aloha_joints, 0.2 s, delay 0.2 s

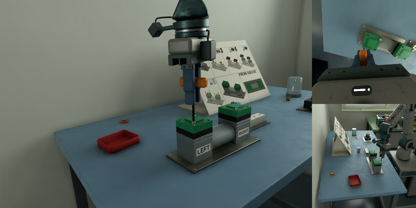R joints -21 7 19 109 -3 64 17, 381 258 161, 0 -1 -100, 41 -91 0, 15. Torso joints 431. Base. Camera 44 563 275, 82 -51 -26, -55 -83 -6
[-0.366, 0.125, 0.340, 1.907, -0.048, 1.124, 0.305, 0.14, 0.431, 0.000, 0.000, 0.000]

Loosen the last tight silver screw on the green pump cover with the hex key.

[-0.301, 0.133, 0.416, 1.907, -0.068, 1.127, -0.635, 0.00, 0.430, 0.000, 0.000, 0.000]
